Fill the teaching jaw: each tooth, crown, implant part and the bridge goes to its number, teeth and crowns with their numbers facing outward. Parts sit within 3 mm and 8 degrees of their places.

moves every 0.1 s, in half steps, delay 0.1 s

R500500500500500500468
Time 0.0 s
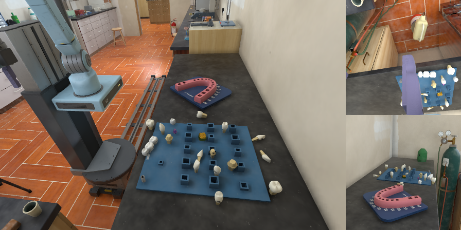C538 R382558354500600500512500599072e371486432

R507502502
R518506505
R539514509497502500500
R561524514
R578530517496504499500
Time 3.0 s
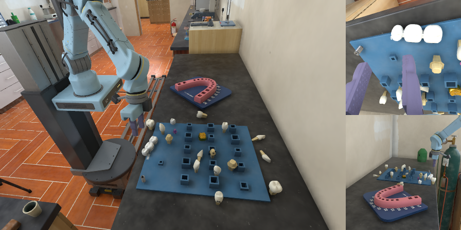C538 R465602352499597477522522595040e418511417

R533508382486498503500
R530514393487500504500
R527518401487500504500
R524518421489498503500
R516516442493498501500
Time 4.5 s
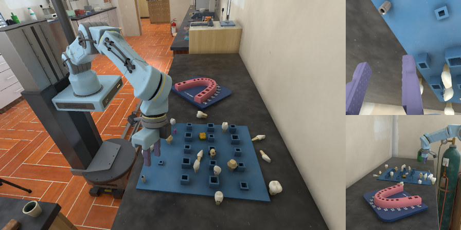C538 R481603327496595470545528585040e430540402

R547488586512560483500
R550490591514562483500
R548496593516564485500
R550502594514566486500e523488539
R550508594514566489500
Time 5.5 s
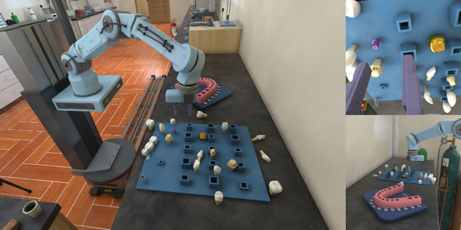C538 R507605376500600497600500490040e445534425

R510506516504514499500
hold
R500500500
hold
hold
R501500501 B500500499
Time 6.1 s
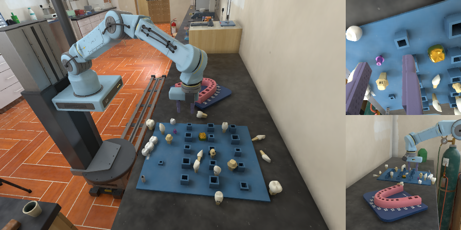C538 R509606379500600500598500481040e447535427

R503500506500498500500 B500500498
R506500509 B500500496
R507500513500498500500 B500500494
R510500519500496500500 B500500492
R512498521500496500500 B500500491
R514498523500496500500 B500500489
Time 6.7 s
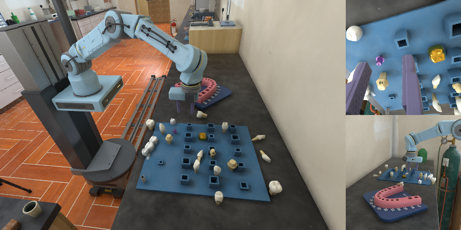C538 R509606379500600500598500481040e446535427

R515500527500494500500 B500500488
R518500530500494500500 B500500487
R519500534500494500500 B500500485
R521500536500494500500 B500500483
R522500540500494500500 B500500483
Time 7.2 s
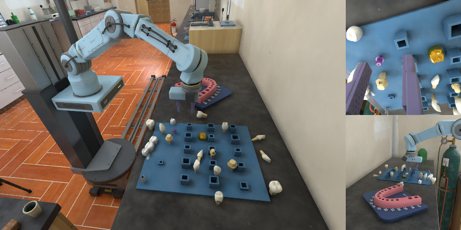C538 R509606379500600500598500482040e446534427

R525500543500492500500 B500500482
R525500546500492500500 B500500480
R525500546500492500500 B500500479
R528500548500490500500 B500500478
R529500550500490500500 B500500478
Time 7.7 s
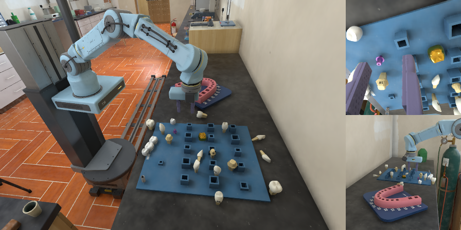C538 R509606379500600500598500481040e446534426

R528500551500492500500 B500500477
R528500551500492500500 B500500477
R529500553500490500500 B500500477
R529502553500490500500 B500500476
R530500554500490500500 B500500475
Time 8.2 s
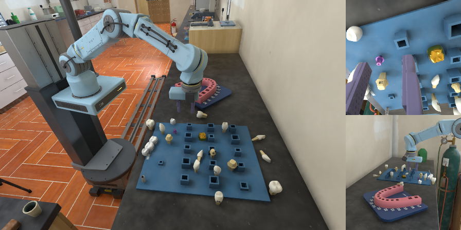C538 R509606380500600500598500482040e446533426

R529500553500490500500 B500500476
R530500554500490500500 B500500477
R529500553500490500500 B500500477
R529500553500492500500 B500500477
R529500550500492500500 B500500477
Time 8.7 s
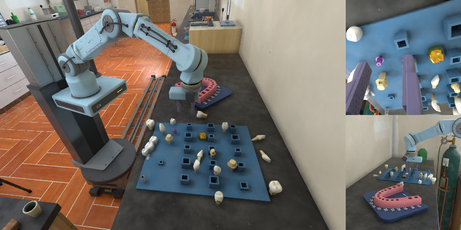C538 R509606380500600500598500482040e445533425

R528500548500490500500 B500500477
R526500547500492500500 B500500478
R526500547500492500500 B500500480
R525500543500492500500 B500500481
R523500541500492500500 B500500481
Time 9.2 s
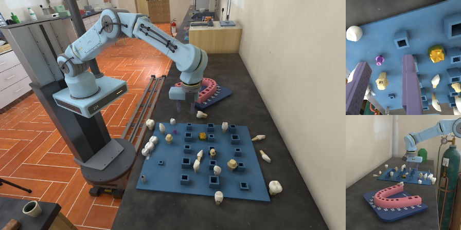C538 R509606379500600500598500482040e445533424

R522500540500492500500 B500500482
R519500537500494500500 B500500484
R519500534500494500500 B500500485
R518500530500494500500 B500500486
R515500527500496500500 B500500487
